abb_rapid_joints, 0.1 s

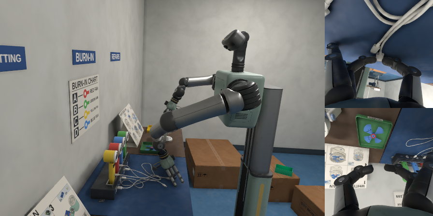R joints 96 101 -103 129 -58 -11 9, 433 -430 256, 45 12 -89, -26 97 0, 22, tips 0 -21 129, 23 102 129, 0 19 131, -23 102 129. L joints 68 0 -112 71 -67 11 -87, 349 -38 4, -42 -5 -91, 34 -93 -11, 11, tips 0 16 129, 23 -94 136, 0 -12 131, -23 -89 140. Torso joints 853. Base. Camera 403 1210 724, 3 -97 -23, -100 -4 5
T_ROB_R: MoveAbsJ [96.3,100.8,-102.7,128.9,-58.3,-10.7,9.0], vmax, fine, tool0;
T_ROB_R: g_MoveTo 22.3;
T_ROB_R: Set_thumb [0.0,-21.1,128.6];
T_ROB_R: Set_index [23.0,102.4,129.3];
T_ROB_R: Set_middle [0.0,18.9,130.7];
T_ROB_R: Set_ring [-23.0,102.4,129.3];
T_ROB_L: MoveAbsJ [68.1,0.4,-112.3,71.1,-67.0,10.7,-87.1], vmax, fine, tool0;
T_ROB_L: g_MoveTo 10.5;
T_ROB_L: Set_thumb [0.0,15.8,128.8];
T_ROB_L: Set_index [23.0,-94.1,136.4];
T_ROB_L: Set_middle [0.0,-12.4,130.7];
T_ROB_L: Set_ring [-23.0,-89.3,139.8];
Set_torso [853.0];
Set_base [0.0,0.0,0.0];

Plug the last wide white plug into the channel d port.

T_ROB_R: g_MoveTo 22.4;
T_ROB_R: Set_thumb [0.0,-21.2,128.5];
T_ROB_R: Set_index [23.0,102.6,129.0];
T_ROB_R: Set_middle [0.0,18.9,130.8];
T_ROB_R: Set_ring [-23.0,102.3,129.3];
T_ROB_L: MoveAbsJ [67.6,1.2,-111.1,71.7,-65.9,9.9,-85.2], vmax, fine, tool0;
T_ROB_L: g_MoveTo 0.0;
T_ROB_L: Set_thumb [0.0,11.1,126.2];
T_ROB_L: Set_index [23.0,-89.6,139.8];
T_ROB_L: Set_middle [0.0,-4.6,126.9];
T_ROB_L: Set_ring [-23.0,-88.9,140.2];
Set_base [0.1,-0.1,0.0];
